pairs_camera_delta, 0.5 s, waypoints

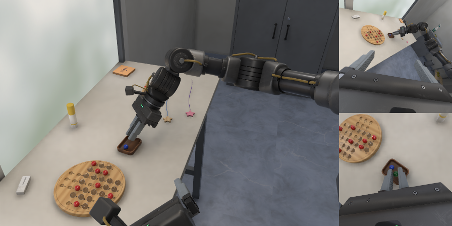R -124 70 1047, -53 80 28, -41 -54 74, 15. L -34 151 522, -12 -16 98, 85 -53 2, 110. Camera 717, 0 -81 -58

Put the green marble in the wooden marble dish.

R: position x=-1 y=+18 z=+13 grip=-3 | L: position x=+0 y=+0 z=+0
